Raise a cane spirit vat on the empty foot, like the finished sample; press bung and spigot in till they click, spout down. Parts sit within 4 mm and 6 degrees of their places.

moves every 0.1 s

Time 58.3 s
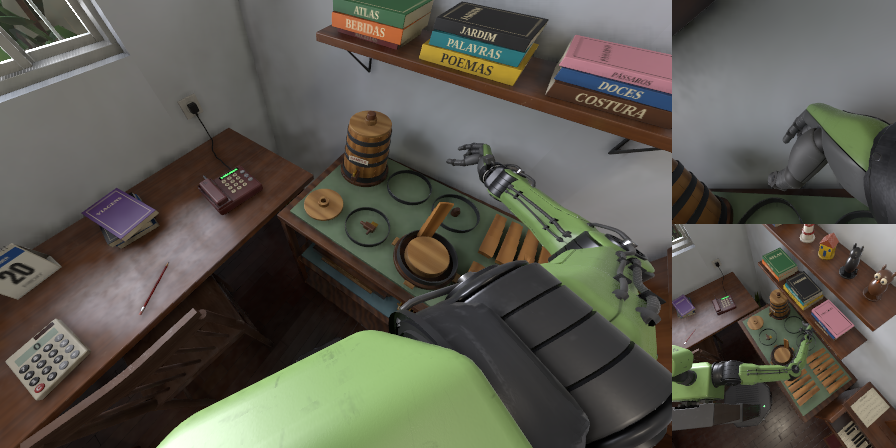C557 R604632402448554566571484569034t515513625i515580626m506544575r490540566e606588284

R527523495493518501500
R526523493494518501500
R526522491494518501500
R524521489494518502500
R524521487494518502500
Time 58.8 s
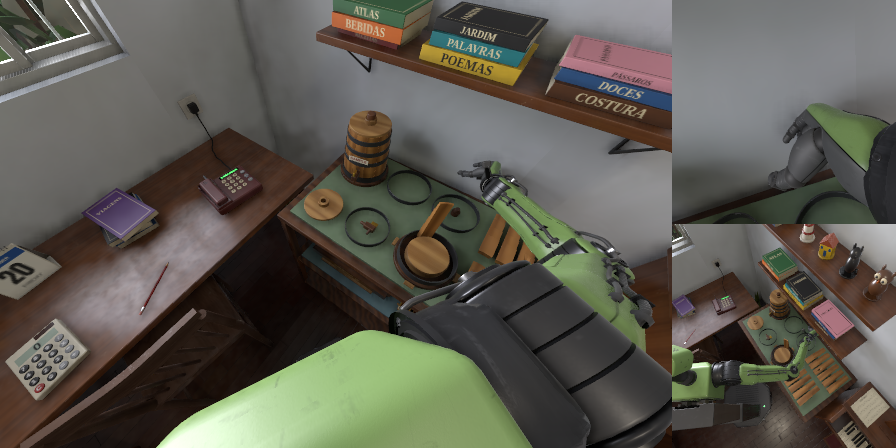C557 R620645398470561573590493542034t515513625i515580626m506544575r490540566e603593284

R523520486494518501500
R521519485494518501500
R520516484495518502500
R519515482495518502500
R519514481495518501500
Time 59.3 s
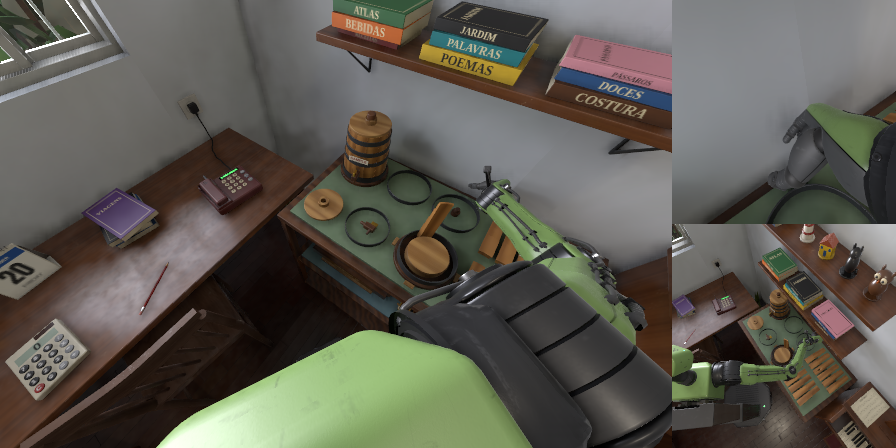C557 R633655389494568573600499509034t515513625i515580626m506544575r490540566e601597283

R517513480495518501500
R515512479495518501500
R514510478496519501500
R513508477496519500500
R511507476496518500500
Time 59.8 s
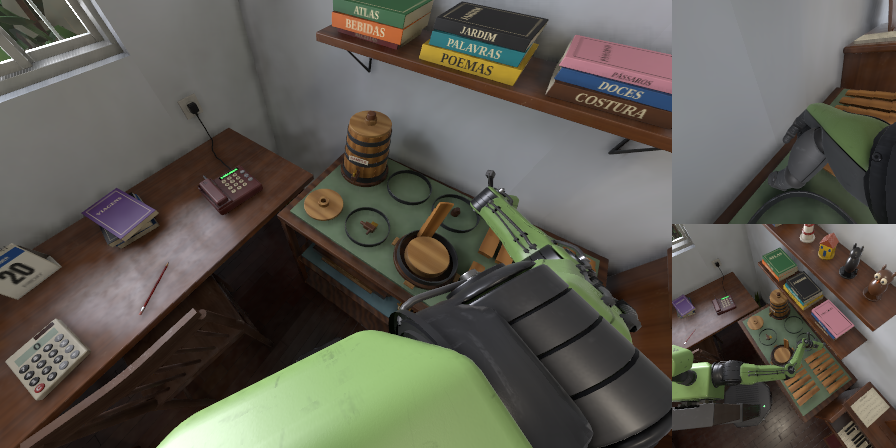C557 R642662377517574565597500474034t515513625i515580626m506544575r490540566e598600284

R509506476496518500500
R508505476496518500500
R506503477496517499500
R504502479497516499500
R502501484498512499500
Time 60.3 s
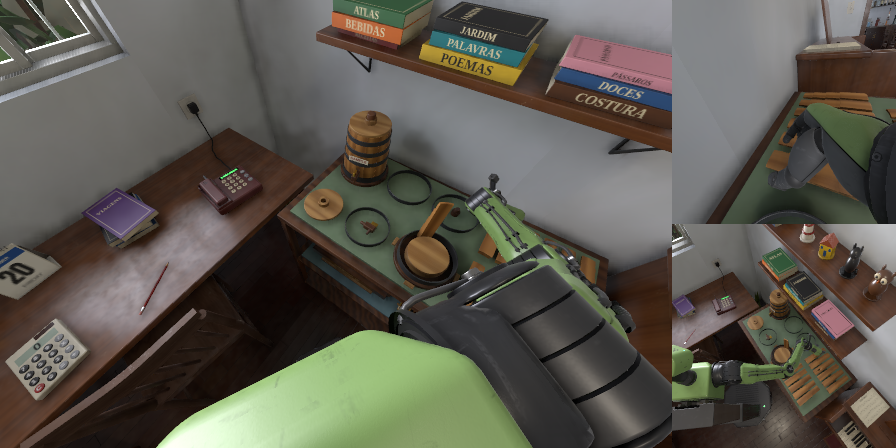C557 R647665363537578551583497444034t515513625i515580626m506544575r490540566e595602286

R501500489498508499500
R500500494499504500500
R500500498
hold
R500499500500500500500
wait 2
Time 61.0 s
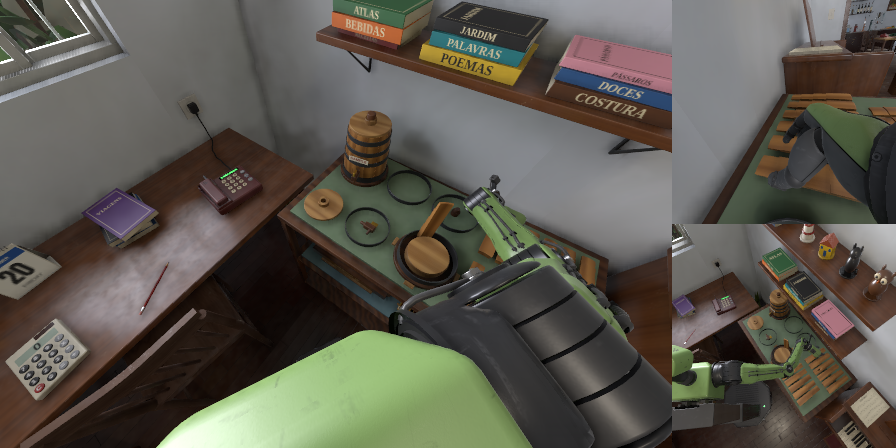C557 R647665360541578547579496438034t515513625i515580626m506544575r490540566e594602286

hold
hold
R500501501502500500500t500501500i500498500
R501504501503500501500t500506499i500493499m500500499r500500499
R501509500502500502500t500503500i500496500r500500501
R501514499501500503500t500505499i500495499r501500500
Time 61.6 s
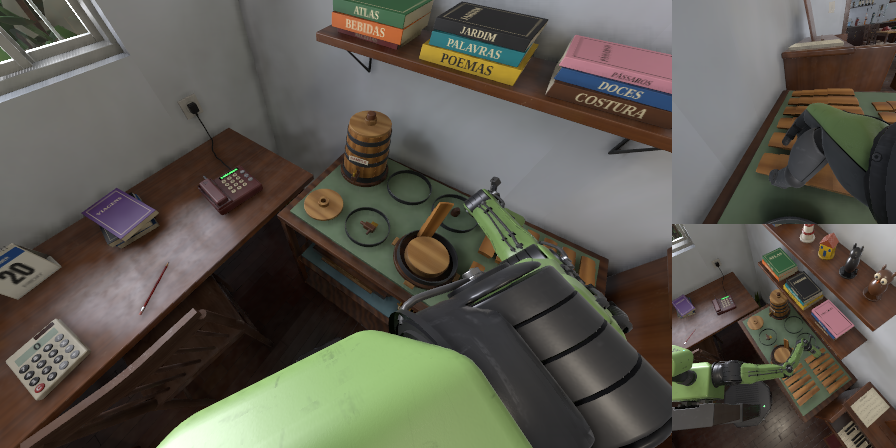C557 R647668360540577549579499438028t515517624i515575625m506544574r490540566e594603286

R501514500499500503500t501511499i501490499m500500498r500500498
R501512501497500503500t500501500i500501500m500500501r500501500
R500510501496500503500r500500501
R499508500497500503500i499506501
R500506500498500502500
